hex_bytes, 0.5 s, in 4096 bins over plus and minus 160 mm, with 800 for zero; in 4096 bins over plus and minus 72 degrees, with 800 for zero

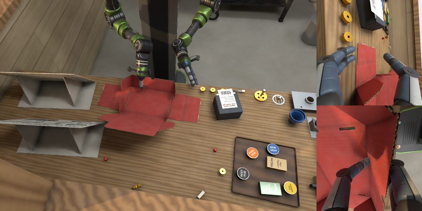R -131 1037 742, -3 99 -14, 18 14 97, 0, tips 0 -6 144, 12 9 146, -12 8 146. L 149 976 712, 37 46 -81, -20 -81 -55, 66, tips 0 42 145, 12 -41 146, -12 -41 146. Base. Camera 1057, -4 86 51, 100 4 0

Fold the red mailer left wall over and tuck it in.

7B77328148037EA761FFF80080080080080080080080080080080080080080080079F800800800800800800800800800800800800
